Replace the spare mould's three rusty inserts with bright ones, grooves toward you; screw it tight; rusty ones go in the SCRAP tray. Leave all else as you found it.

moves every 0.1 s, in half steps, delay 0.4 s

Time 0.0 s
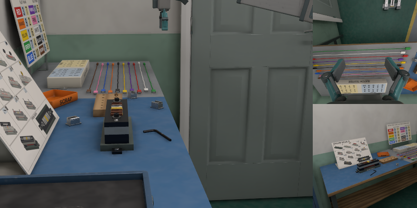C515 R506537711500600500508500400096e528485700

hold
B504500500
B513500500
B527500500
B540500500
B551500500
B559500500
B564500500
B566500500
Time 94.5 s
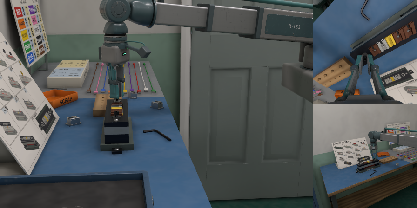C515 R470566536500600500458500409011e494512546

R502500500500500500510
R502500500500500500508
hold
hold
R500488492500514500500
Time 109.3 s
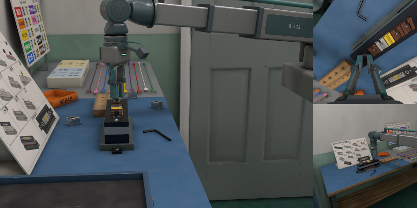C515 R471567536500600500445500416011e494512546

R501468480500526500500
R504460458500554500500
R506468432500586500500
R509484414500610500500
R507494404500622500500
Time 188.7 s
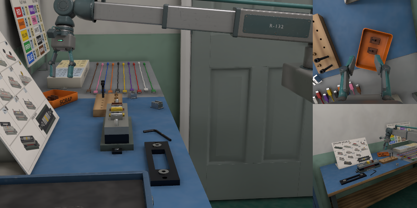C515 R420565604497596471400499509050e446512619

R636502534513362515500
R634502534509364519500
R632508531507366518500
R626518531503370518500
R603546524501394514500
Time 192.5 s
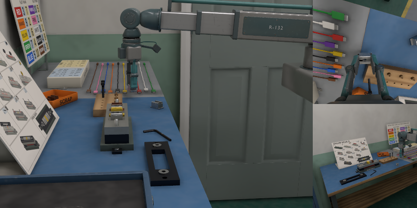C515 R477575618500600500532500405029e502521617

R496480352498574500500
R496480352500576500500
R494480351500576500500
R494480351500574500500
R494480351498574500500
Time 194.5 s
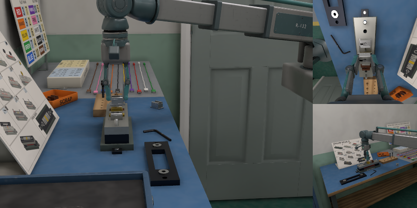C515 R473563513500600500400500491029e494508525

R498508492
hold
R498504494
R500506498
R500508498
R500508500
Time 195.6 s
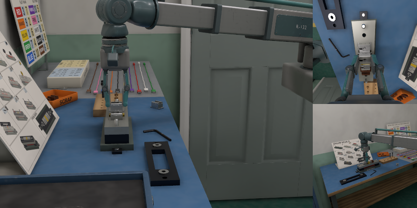C515 R472566512500600500400500492029e494511523

R500504500
R500506500
R500508500
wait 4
R500506500
R500514500
R500520500
R500522500
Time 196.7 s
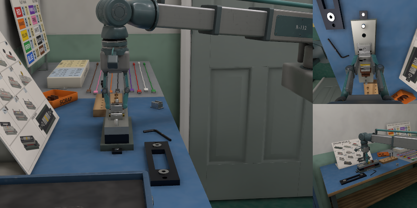C515 R472567512500600500400500492029e494512523

hold
R500508500
hold
hold
R500506500500500500510
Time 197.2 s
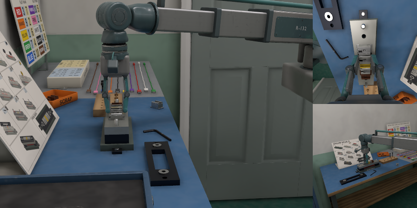C515 R472570512500600500400500492029e494515523

R500506500500500500509
hold
hold
R500486504498500500500
R500466508496500500500
R499456526486500499500
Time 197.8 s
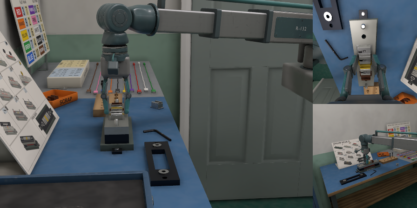C515 R472571511500600500400500492039e494516524

R497462550472500498500
R494478570458500496503
R493488582452500495500
R494504572456500496500
R497524554468500498500
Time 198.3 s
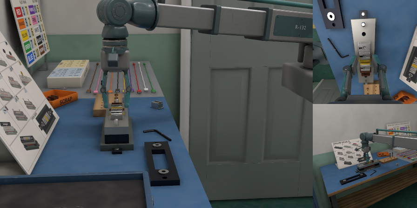C515 R472565515500600494400500492039e494511530

R498536532480500499500
R499538514
R498528506
hold
R500506500
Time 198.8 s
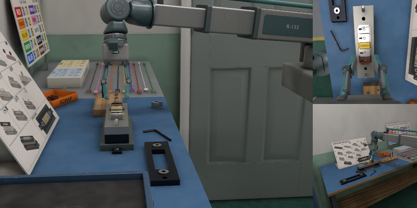C515 R471567528503595468400500492042e493515554

hold
R500502500500500500460
R500502500500500500460
R500500500500500500460
R500500500
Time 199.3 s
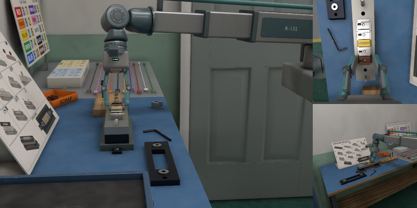C515 R471570528503594466400500492042e493518556

hold
hold
hold
hold
R500480500
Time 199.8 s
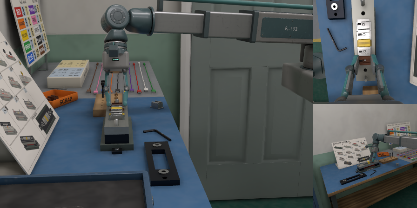C515 R471571528503594466400500492029e493519556

R500460500
R500440500
R498432504
R483438525500504500500
R463454552500510500500
R443478583500516500500
R428502602500518500500
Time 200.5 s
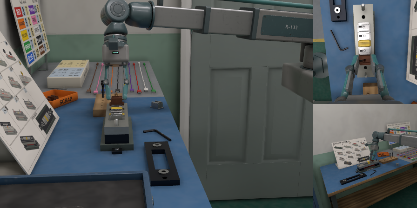C515 R471564528503594466400500492029e493515556

R421516614500520500500
R417522618500522500500
R417524620500522500500
R417524620500522500500
R419524620500522500500
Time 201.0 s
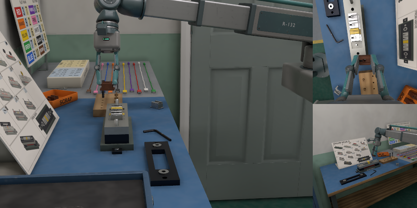C515 R460559544500594466400500502029e485508569

R419522620502522500500
R419522618502522500500
R417524618502522502500
R417524620500522502500
R417524620500522502500
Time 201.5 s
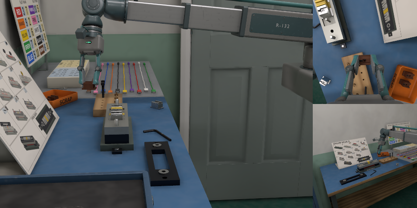C515 R446563565495594466401501515029e474512585

R417522620500522500500
R417522618500522500500
R417524620500520500500
R423522614502520500500
R443516583
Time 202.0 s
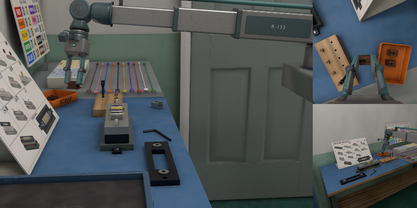C515 R427568591489594467405500532029e458517610

hold
hold
R500500504500502500500
hold
hold
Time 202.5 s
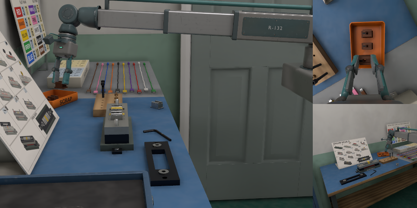C515 R414572611486594469409500542029e448520625

R500516500
R500532500
R500546500
R500550500
R500544500
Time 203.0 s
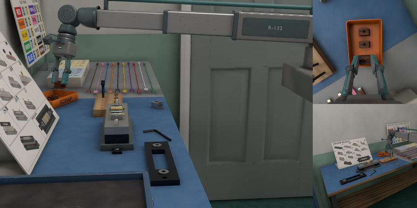C515 R414573612486594469410500543029e447520627

R500532500
R500518500
hold
hold
hold
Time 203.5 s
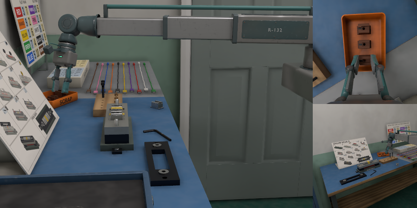C515 R414581612486594469410500543029e447527627

hold
R500500500500500500512
hold
hold
hold
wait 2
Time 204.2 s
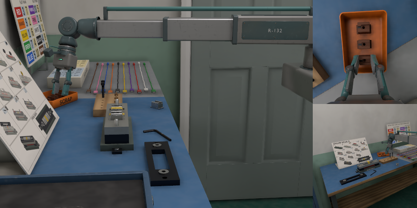C515 R414583612486594469410500543029e447529627

R500486500
R500458500
R502432498
R508414496
R527414491502502500508
R555428483506506498500
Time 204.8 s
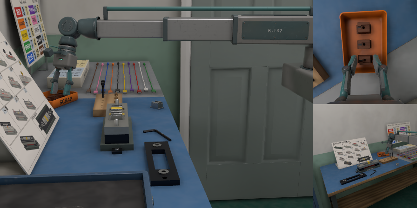C515 R414582612486594469410500543042e447527627

R586448475510508497500
R610472466512510495500
R624488463512512493500
R632498461513512491500
R634500461513512491500
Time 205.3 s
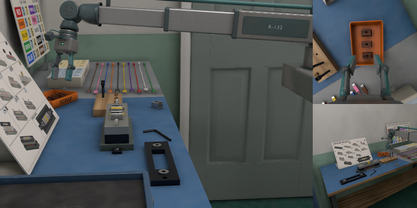C515 R417568611485594470410500544050e450516625

R634500461513512491500
R632500459513512491500
R632500459515512491500
R632502459515512491500
R634502459513512491500
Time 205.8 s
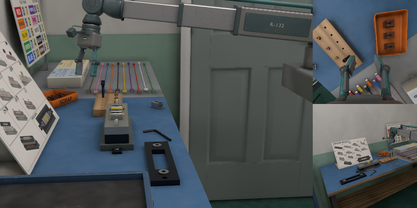C515 R441564603488597480414500551050e473511614

R634502461513514491500
R634502461513514491500
R630508461513512491500
R626518463511512491500
R608542468509510490500
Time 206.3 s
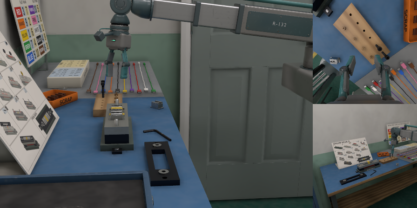C515 R468564595492599490419500558050e497511602

R579570476506508492500
R547574487
R520554493
hold
R502506498
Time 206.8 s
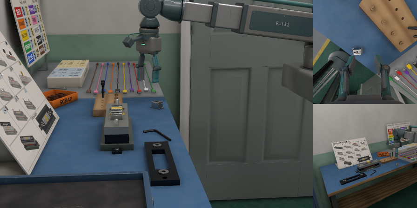C515 R495568587498600499424500565050e522516590

hold
hold
R500516500
R498530502
R498542502
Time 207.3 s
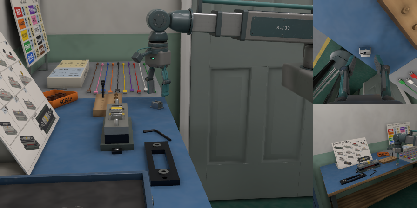C515 R499576585500600500425500566050e524521589

R498542500
R500536500
R500528500
R500516500
R500508500
hold
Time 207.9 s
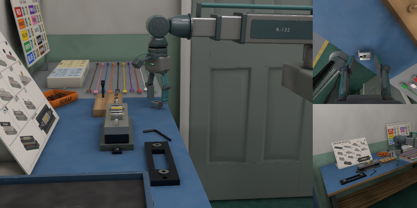C515 R499582586500600500425500566050e524526589

R500500500500500500460
R500500500500500500460
R500500500500500500460
hold
R500500500500500500460
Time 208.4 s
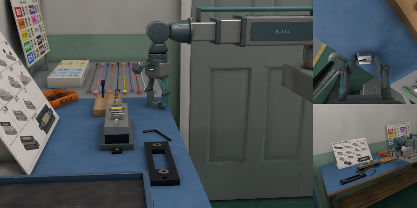C515 R499586586500600500425500566050e524529589

R500500500500500500467
hold
hold
hold
hold
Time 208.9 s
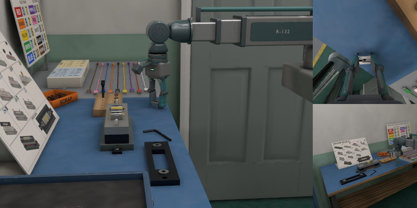C515 R499585586500600500425500566029e524529589

R496468492500496500500
R489438477500490500500
R473422444500478500500
R457426413500464500500
R444438389500454500500
R437446376500448500500
R437448370500446500500
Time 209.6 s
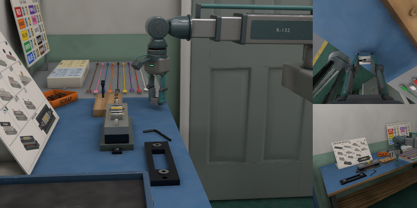C515 R498578583500600500422500563029e523523587

R437450370500446500500
R437448370500446500500
R437450372498448500500
R437456372498448500500
R439468378498450500500
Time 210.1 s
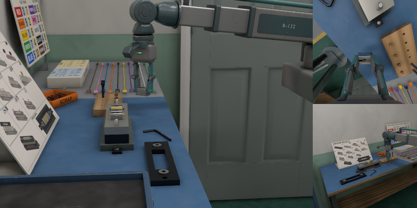C515 R487568561500600500407500536029e512515570

R453502403500460500500
R468534436500474500500
R484542467500486500500
hold
hold
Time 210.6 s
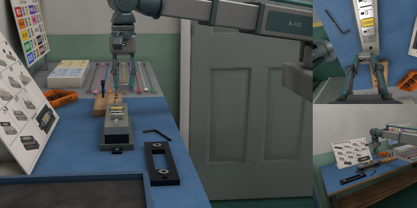C515 R473559534500600500400500498029e496506544

hold
hold
R500504496
R498508494
R498508494
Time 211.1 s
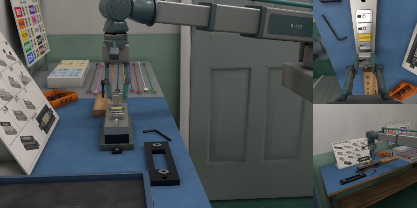C515 R471565530500600500400500492029e494511540

R498506496
R500506498
R500510498
R500512500
R498512500
hold
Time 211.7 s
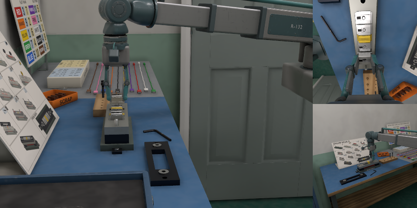C515 R471566529500600500400500492029e494512539

R500504500
hold
hold
hold
R500506500
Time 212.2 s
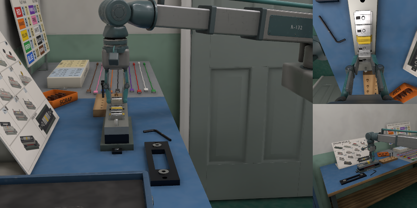C515 R471568529500600500400500492029e494513539

R500514500
R500520500
R500522500
R500516500
hold
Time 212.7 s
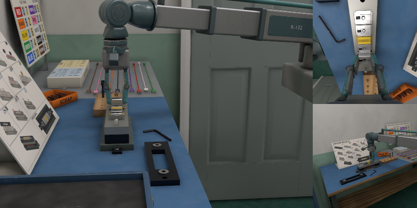C515 R471569529500600500400500492029e494514539

hold
R500504500
R498500500
R496500500
hold
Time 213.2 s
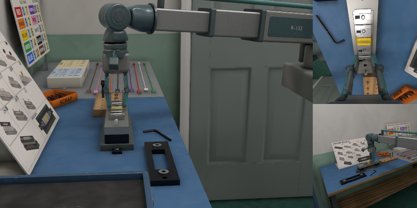C515 R471571529500600500400500492029e493516539

R496500500
R496500500
R498504500
R500506500
R502506500
hold
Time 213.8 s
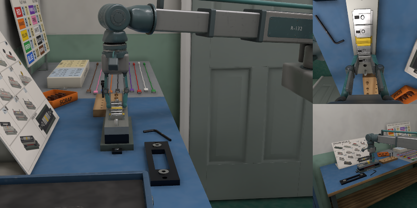C515 R471571529500600500400500492029e493516539

hold
R500502500500500500510
R500502500500500500509
hold
R500500500
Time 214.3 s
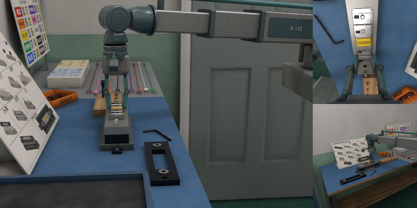C515 R471572529500600500400500492029e494517539

R500494500
R502470498
R505446488500500500539
R520444459
R536458426
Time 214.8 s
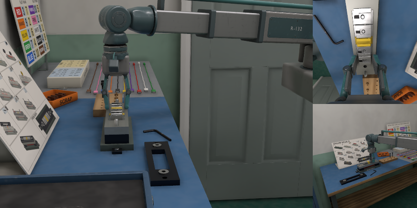C515 R471572529500600500400500492039e494517539

R548482399
R555496385
R559504379
R561508377
R561508375
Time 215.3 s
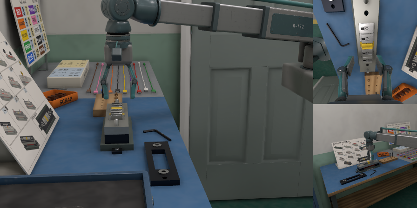C515 R475564520500600500400500492070e497510531

R559508375
R559506375
R559508377
R559518381
R554532389
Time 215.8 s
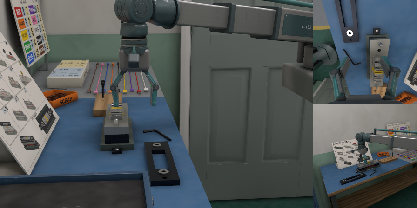C515 R486565498500600501400500492078e505510514

R543558412
R527576441
R516566469
hold
hold
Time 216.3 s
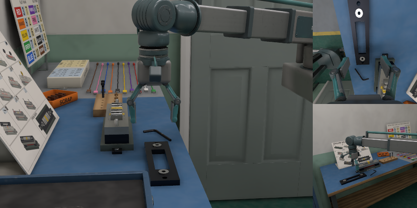C515 R497568474500600501400500492078e515513492

hold
hold
R500516500
R500532500
R500546498
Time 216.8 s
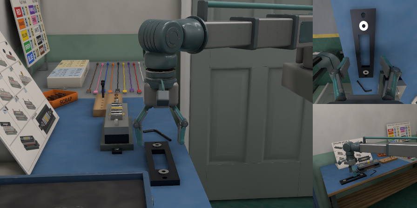C515 R500578468500600500400500492078e518522485

R498548498
R500542500
R500532500
R500520500
hold
R500504500
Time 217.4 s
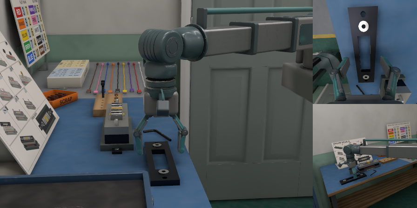C515 R500584468500600500400500492078e518528485

R500500500500500500460
R500500500500500500460
R500500500500500500460
hold
R500500500500500500460
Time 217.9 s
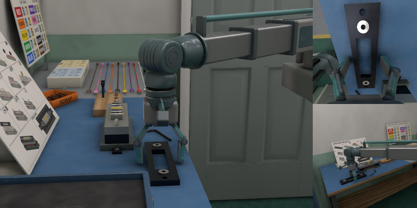C515 R500588468500600500400500492078e518531485

R500500500500500500460
R500500500500500500490
R500500500500500500490
R500500500500500500490
hold
